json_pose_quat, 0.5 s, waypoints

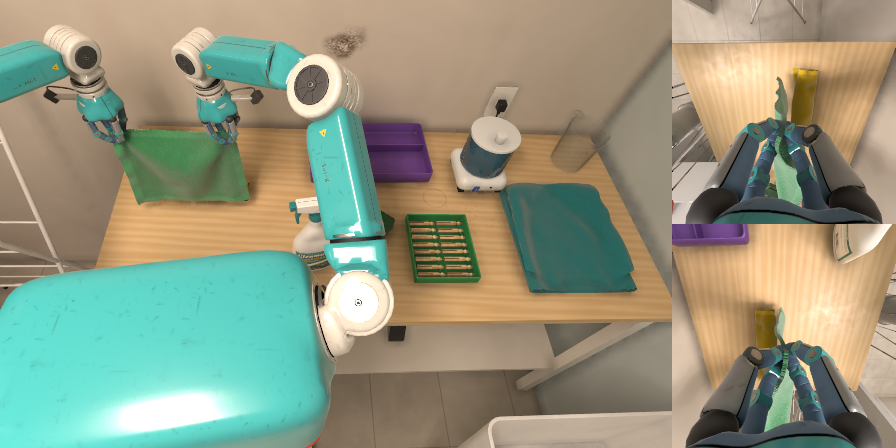R 516 -84 287, 0 -11 -99, -61 79 -9, 0, tips 0 -5 123, 8 0 124, 0 8 125, -5 0 126. L 549 157 282, 0 0 -100, 80 60 0, 0, tips 0 5 124, 7 0 123, 0 -9 126, -7 0 126. Base. Camera -204 -152 992, 54 -15 -83, -18 -98 7
{"right": {"position": [0.516, -0.084, 0.287], "rotation": [0.020, 0.319, -0.946, 0.053], "gripper": 0.000, "thumb": [0.000, -0.005, 0.123], "index": [0.008, 0.000, 0.124], "middle": [0.000, 0.008, 0.125], "ring": [-0.005, 0.000, 0.126]}, "left": {"position": [0.549, 0.157, 0.282], "rotation": [0.003, 0.448, 0.894, 0.000], "gripper": 0.000, "thumb": [0.000, 0.005, 0.124], "index": [0.007, 0.000, 0.123], "middle": [0.000, -0.009, 0.126], "ring": [-0.007, 0.000, 0.126]}, "base": [0.000, 0.000, 0.000]}

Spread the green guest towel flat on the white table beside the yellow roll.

{"right": {"position": [0.476, -0.076, 0.223], "rotation": [-0.012, 0.318, -0.948, 0.006], "thumb": [0.000, 0.021, 0.101], "index": [-0.030, 0.000, 0.089], "middle": [0.000, -0.031, 0.087], "ring": [0.036, 0.000, 0.086]}, "left": {"position": [0.509, 0.164, 0.214], "rotation": [0.010, 0.447, 0.895, 0.002], "thumb": [0.000, -0.024, 0.101], "index": [-0.028, 0.000, 0.089], "middle": [0.000, 0.034, 0.086], "ring": [0.034, 0.000, 0.086]}}
